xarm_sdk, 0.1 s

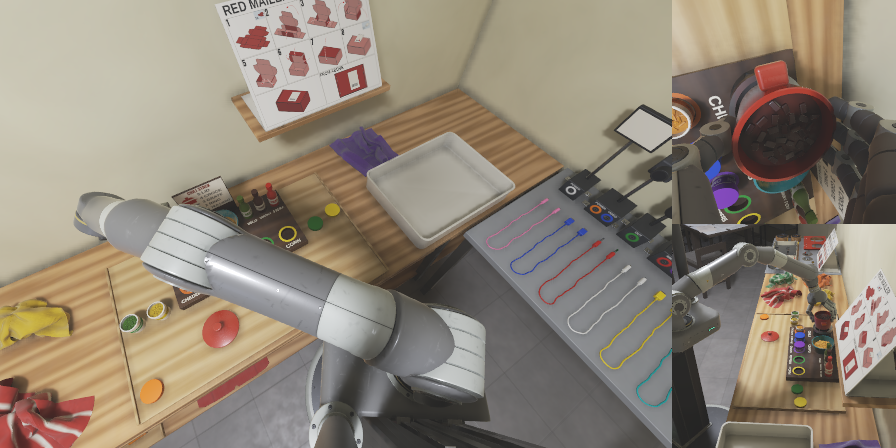R 402 710 153, 33 11 -94, 89 31 34, 104, tips 0 -64 176, 30 54 178, 0 63 178, -30 55 178. Base. Camera 7 161 923, 51 2 -86, 4 -100 0
arm.set_servo_cartesian([401.7, 709.6, 152.9, 159.9, 0.2, 109.0])
arm.set_gripper_position(580)
arm.move_thumb(0.0, -63.9, 175.9)
arm.move_index(30.3, 54.3, 178.0)
arm.move_middle(0.0, 63.3, 177.8)
arm.move_ring(-30.3, 55.3, 178.2)
base.move(0.0, 0.0, 0.0)

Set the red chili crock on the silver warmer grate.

arm.set_servo_cartesian([400.9, 708.9, 155.3, 159.9, 0.1, 109.3])
arm.set_gripper_position(497)
arm.move_thumb(0.0, -41.5, 174.9)
arm.move_index(30.3, 43.5, 176.9)
arm.move_middle(0.0, 52.3, 178.2)
arm.move_ring(-30.3, 43.8, 177.5)
base.move(-0.1, 0.0, 0.0)
